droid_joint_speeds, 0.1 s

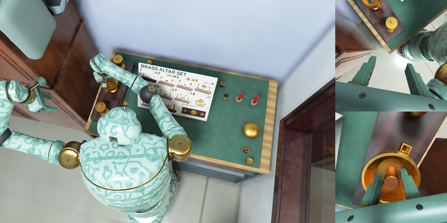R joints 100 -20 -64 46 -164 133 174, 567 124 142, -1 0 -100, -32 95 0, 37. L joints 143 73 -65 115 -111 157 -71, 342 312 410, 13 -29 -95, -92 -39 -1, 58. Torso joints 168. Base. Camera -115 -197 1444, 35 0 -94, -6 -100 -2

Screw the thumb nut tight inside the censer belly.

[0.01, -0.03, 0.01, -0.05, -0.01, 0.00, 0.02, 0.67, 0.00, 0.00, 0.00, 0.00, 0.00, 0.00, -0.01, 0.48, 0.000, 0.000, 0.000, 0.00]
